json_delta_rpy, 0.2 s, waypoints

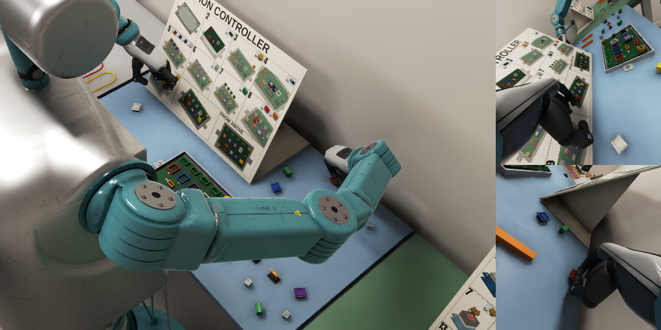R 587 -157 808, 14 0 -99, 19 98 3, 0, tips 18 40 106, 19 51 108, 6 44 72. L 408 295 881, 1 -2 -100, -50 86 -3, 23, tips 17 -20 106, 17 -73 108, 6 -44 74. Base. Camera -134 -653 1917, 42 47 -78, 76 -65 1

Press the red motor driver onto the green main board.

{"right": {"position": {"x": 0.0, "y": 0.2, "z": 0.2}, "rotation": {"roll": 0.1, "pitch": 0.0, "yaw": -0.3}, "thumb": {"thumb_x": 1.0, "thumb_y": 5.6, "thumb_z": -2.9}, "index": {"index_x": 1.1, "index_y": -6.2, "index_z": -3.4}, "middle": {"middle_x": 0.0, "middle_y": 0.0, "middle_z": -3.4}}, "left": {"position": {"x": -0.1, "y": 0.0, "z": 0.2}, "rotation": {"roll": 0.1, "pitch": 0.0, "yaw": -0.3}, "thumb": {"thumb_x": 0.0, "thumb_y": 0.2, "thumb_z": -0.1}, "index": {"index_x": 0.0, "index_y": -0.1, "index_z": -0.1}, "middle": {"middle_x": 0.0, "middle_y": 0.0, "middle_z": 0.1}}, "base": {"forward": 0.4, "left": 0.4, "turn_left": 0.0}}
